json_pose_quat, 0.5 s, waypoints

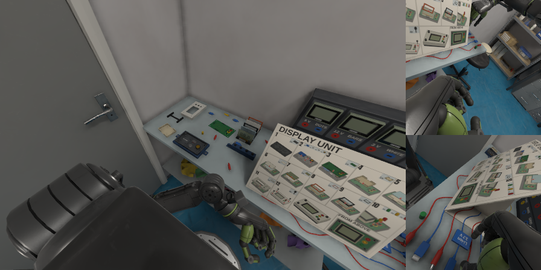R 464 -485 73, 0 0 -100, 6 100 1, 27, tips 15 18 124, 15 75 125, 6 43 74, -10 40 66, -21 39 59. L 174 -87 115, -68 -61 -40, -72 63 27, 10, tips 17 -29 106, 18 -65 108, 6 -43 74, -10 -40 66, -21 -39 60. Base. Head 33 47. Camera 88 41 600, 57 37 -73, 55 -84 0
{"right": {"position": [0.464, -0.485, 0.073], "rotation": [0.001, 0.031, 1.000, 0.002], "gripper": 0.027, "thumb": [0.015, 0.018, 0.124], "index": [0.015, 0.075, 0.125], "middle": [0.006, 0.043, 0.074], "ring": [-0.010, 0.040, 0.066], "little": [-0.021, 0.039, 0.059]}, "left": {"position": [0.174, -0.087, 0.115], "rotation": [0.534, 0.413, -0.729, 0.115], "gripper": 0.010, "thumb": [0.017, -0.029, 0.106], "index": [0.018, -0.065, 0.108], "middle": [0.006, -0.043, 0.074], "ring": [-0.010, -0.040, 0.066], "little": [-0.021, -0.039, 0.060]}, "base": [0.000, 0.000, 0.000], "head": [0.581, 0.823]}

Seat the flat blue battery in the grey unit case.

{"right": {"position": [0.466, -0.447, 0.025], "rotation": [0.001, 0.027, 1.000, 0.003], "thumb": [0.015, 0.017, 0.124], "middle": [0.006, 0.044, 0.075], "ring": [-0.009, 0.040, 0.066]}, "left": {"thumb": [0.017, -0.029, 0.107], "index": [0.017, -0.065, 0.108], "middle": [0.006, -0.044, 0.074], "little": [-0.022, -0.039, 0.060]}}
